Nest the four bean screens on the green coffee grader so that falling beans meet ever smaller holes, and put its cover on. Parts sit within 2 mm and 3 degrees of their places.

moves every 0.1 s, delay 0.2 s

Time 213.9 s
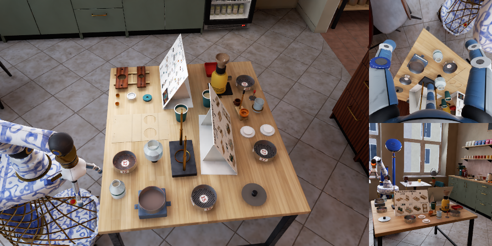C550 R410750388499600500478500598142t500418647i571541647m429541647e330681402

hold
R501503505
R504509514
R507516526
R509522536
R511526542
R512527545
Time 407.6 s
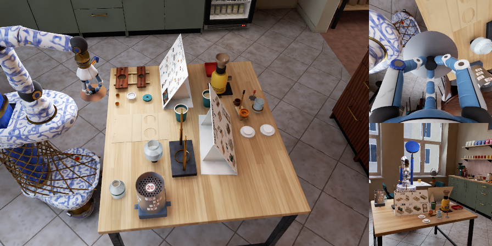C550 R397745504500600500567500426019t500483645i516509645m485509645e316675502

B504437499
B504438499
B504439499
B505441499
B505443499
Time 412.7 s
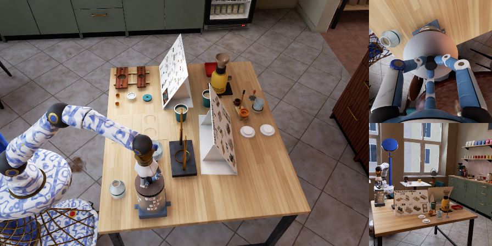C550 R471774407502600502566500425019t500483645i516509645m485509645e393703433

R500505500t501519489
R500505500t501519489
R500503500t501519489
Rt501519490
Rt501519490
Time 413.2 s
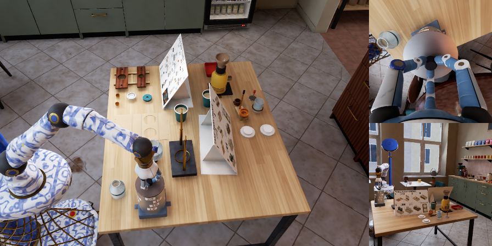C550 R471778407502600502566500425019t500483645i516509645m485509645e394704433

Rt501519490
Rt501515493i477488486m522489486
Rt500505498i492496496m508496496
Rt500499500i501500500m499500500
Ri501501500m499501500
Rt500499500i501501500m499501500
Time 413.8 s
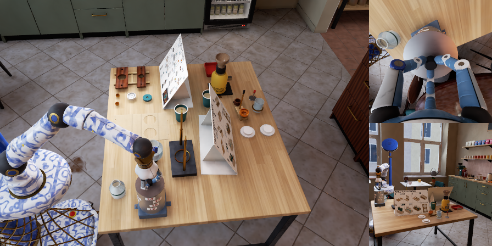C550 R471778407502600502566500425022t500482646i517509645m484509645e394704433

Rt500498500i501501500m499501500
Rt500494500i504503500m495503500
Rt500488500i509505500m491505500
Rt500490501i509505501m491505501
Rt500493501
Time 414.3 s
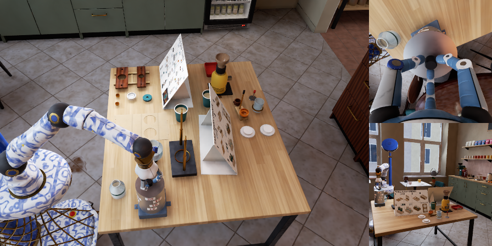C550 R471778407503600502566500425034t500475646i521513646m479512645e394704433

hold
hold
R500499500t500497500i502501500m497502500
R500492500t500492500i507504500m493504500
R499482500t500487500i512507500m488507500e498498500
R495471500t500484500i515509500m485508500e494493500
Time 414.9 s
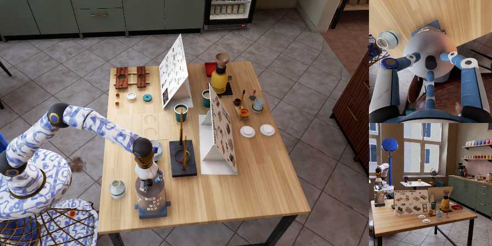C550 R471777407502600502566500425050t500467647i528516647m471516646e393703433

R489464501t500482500i516509500m484509500e488487499
R477462501t500482500i516509500m484510500e478478501
R466464501t500486500i513507500m488507500
R457469502
R453476502
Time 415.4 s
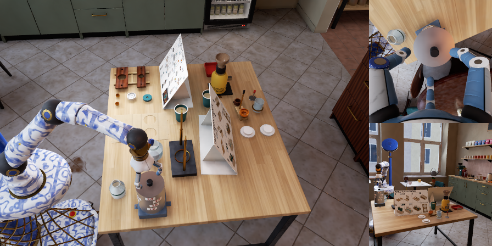C550 R464761407503600502566500425099t500441647i550529647m450529647e384694434

R452481502
R455483502m499501500
R464487502
R475491501
R487496501
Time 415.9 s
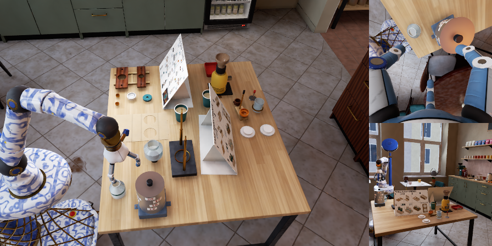C550 R441749408504600502566499425111t500436647i555531647m445531647e359680430

hold
R499500500
hold
hold
hold
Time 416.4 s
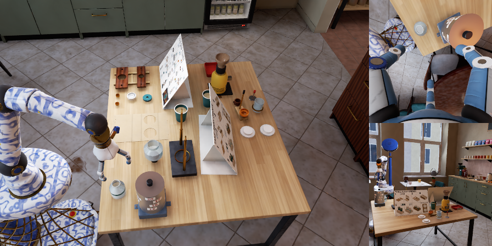C550 R436748409503600502566500425111t500436647i555531647m445532647e356678429

hold
hold
hold
hold
hold
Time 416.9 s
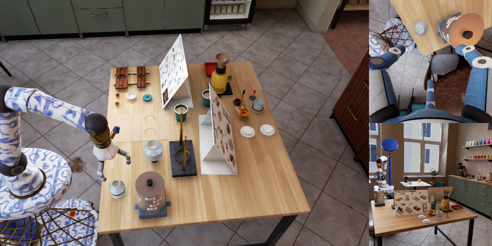C550 R436748408502600502566500425111t500436647i555531647m445532647e356678429

hold
hold
hold
hold
hold
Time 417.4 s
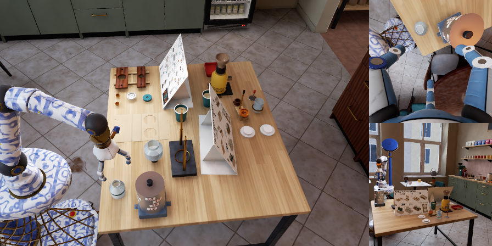C550 R436748408503600502566500425111t500436647i555531647m445532647e356678429

done
